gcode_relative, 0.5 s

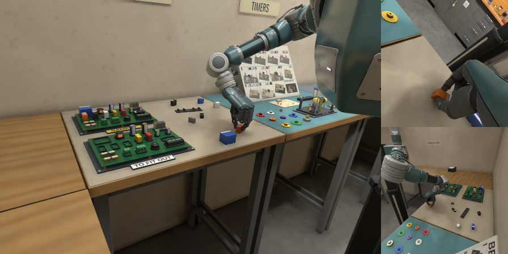R 236 -358 874, 0 0 -100, -93 36 0, 2, tips 15 35 124, 16 60 125, 6 44 70, -10 40 62, -21 40 55. Base. Camera 204 438 1178, 24 -90 -38, -96 -27 5

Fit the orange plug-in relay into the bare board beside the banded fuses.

G91 G1 X77.6 Y71.1 Z50.3 A0.0 B0.1 C-24.2 S0.0
M100 (middle) 0.1 0.2 -3.0
M100 (ring) 0.2 0.4 -3.8
M100 (little) -0.7 0.2 -2.2
